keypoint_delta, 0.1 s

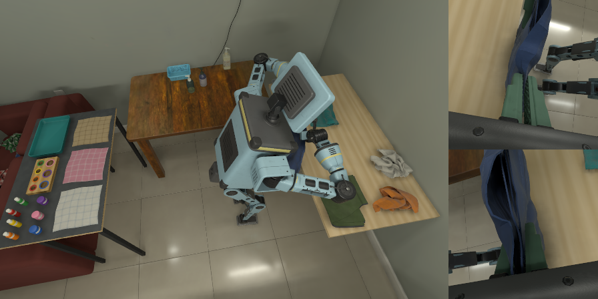R 443 1183 889, -12 74 66, 99 4 14, 7. L 429 1127 1002, 5 82 -57, -99 -4 -14, 5. Base. Camera 2207, -3 83 55, 100 4 0

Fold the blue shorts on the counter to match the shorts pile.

R500500500504499500495499499 L500500500504500501495499500 B500500500
